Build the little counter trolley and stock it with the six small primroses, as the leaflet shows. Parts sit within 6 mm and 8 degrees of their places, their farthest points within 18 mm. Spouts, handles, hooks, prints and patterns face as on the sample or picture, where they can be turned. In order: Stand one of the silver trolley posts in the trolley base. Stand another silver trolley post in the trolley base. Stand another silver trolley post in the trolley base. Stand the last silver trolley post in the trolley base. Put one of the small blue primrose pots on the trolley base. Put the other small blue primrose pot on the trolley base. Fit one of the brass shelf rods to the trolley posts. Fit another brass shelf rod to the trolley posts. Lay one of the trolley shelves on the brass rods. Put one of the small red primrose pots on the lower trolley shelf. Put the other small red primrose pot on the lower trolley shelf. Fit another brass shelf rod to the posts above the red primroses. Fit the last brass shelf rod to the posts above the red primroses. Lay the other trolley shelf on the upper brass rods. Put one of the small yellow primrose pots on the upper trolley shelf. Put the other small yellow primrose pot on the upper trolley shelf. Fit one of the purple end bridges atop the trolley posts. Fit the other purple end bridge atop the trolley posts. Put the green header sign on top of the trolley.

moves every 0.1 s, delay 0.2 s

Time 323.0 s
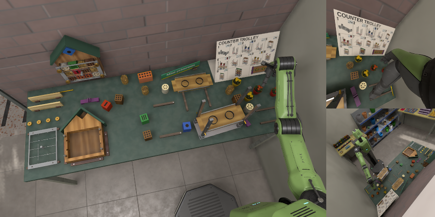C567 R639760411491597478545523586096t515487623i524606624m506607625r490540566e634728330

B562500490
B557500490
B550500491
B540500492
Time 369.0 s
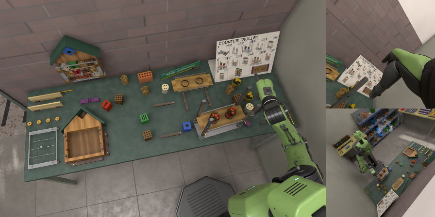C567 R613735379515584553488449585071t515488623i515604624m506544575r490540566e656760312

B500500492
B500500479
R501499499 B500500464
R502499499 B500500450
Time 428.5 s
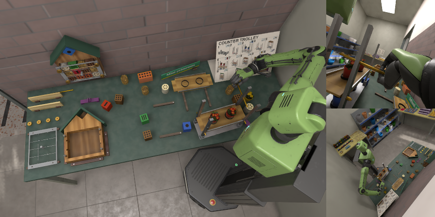C567 R602783402450571450428434478000t517541606i519551608m506543572r490541565e676712403

Rr500495500
Ri502489493r500495501
Rr501497502
hold
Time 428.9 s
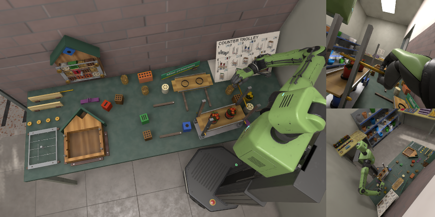C567 R602783402450571450428434478000t517541606i520550607m506543569r490535564e676712403

hold
hold
hold
hold
hold
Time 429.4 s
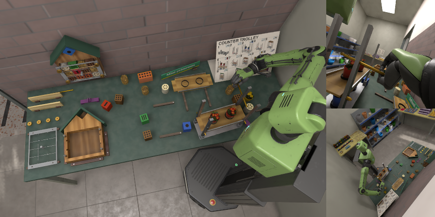C567 R602783402450571450428434478000t517541606i520550607m506543569r491534565e676712403

Rt501495500i499508500m500501505r499506500
Rt500488501i498514500
Ri498514501m500500502r499505501
Rt500493501m500500501
Rt500498500
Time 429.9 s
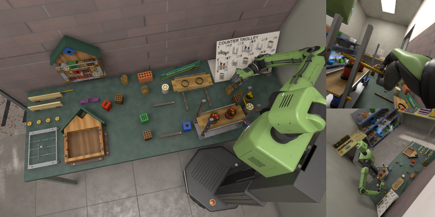C567 R602783402450571450428434478006t517531607i518562607m506544574r490540566e676712403

hold
Ri500499500
hold
Rt500501500
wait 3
R500500500499501501500
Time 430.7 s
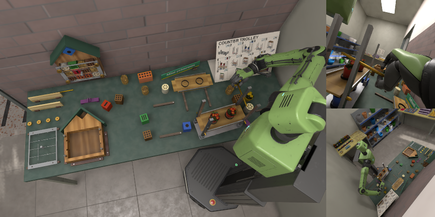C567 R602783402450571450428434478008t517530607i518564608m506544574r490541566e676712403

R501500501499502502500
R502500502498504504500
R503500503497505505500
R503501502496506506500
R502501502496506506500
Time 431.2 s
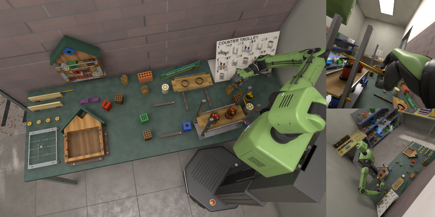C567 R602782403445567450430430483008t517531607i518564608m506544574r490541566e678716400

R501502502497505504500
R500501503
R499501504500501499500
R499501504501500498500
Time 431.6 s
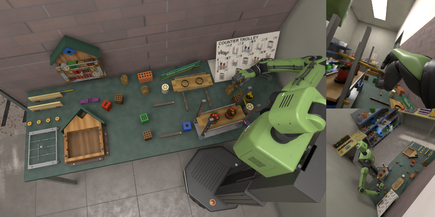C567 R603783404437561452435425491008t517530607i518564608m506544574r490541566e681722396

hold
R500500501500500499500
R500500500
hold
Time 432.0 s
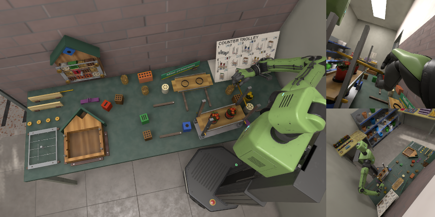C567 R603783405438562452433426491008t517530607i518564608m506544574r490541566e680721397

Rt500503500i500496500
Rt500504500i500495500
Ri500495500
Rt500503500i501495500
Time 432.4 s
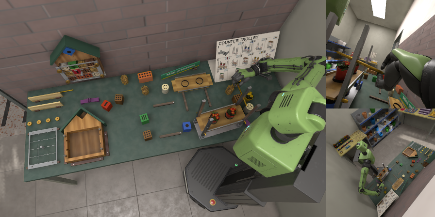C567 R603783405438562452433427491005t517533607i518561608m506543574r490541566e680721397

Ri501495500
Rt500502500i501495500
Rt500502500i500495500
Rt500503499i500496499
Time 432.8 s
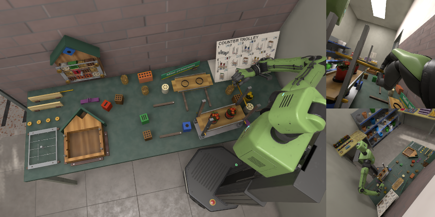C567 R603783405438562452433427491000t517536607i519555608m506544574r490541566e680721397

Rt500503499
Rt500504500
Rt500504500i500499500
Rt500504500
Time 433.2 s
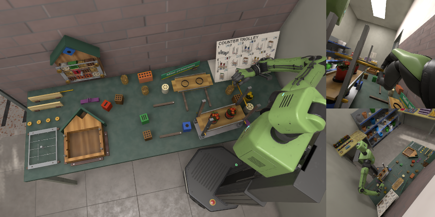C567 R603783405438562452433427491000t517539607i519552608m506543574r490541566e680721397

Rt501505497i501494497m500500499r500500499
Rt502514490i503486490m500500497r500500497
Rt504520484i505480484
Rt504521484m500500497r501494499
